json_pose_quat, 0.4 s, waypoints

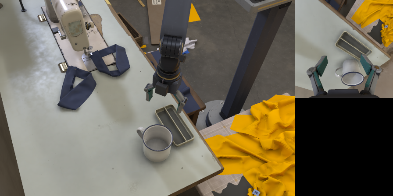R 588 216 88, 3 2 -100, -61 79 0, 90. Camera 881 671 812, -28 -54 -79, -90 44 1
{"arm": {"position": [0.588, 0.216, 0.088], "rotation": [0.019, -0.323, 0.946, 0.006], "gripper": 0.090}}

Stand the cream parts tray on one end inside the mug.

{"arm": {"position": [0.580, 0.207, 0.075], "rotation": [0.097, -0.512, 0.852, 0.056]}}
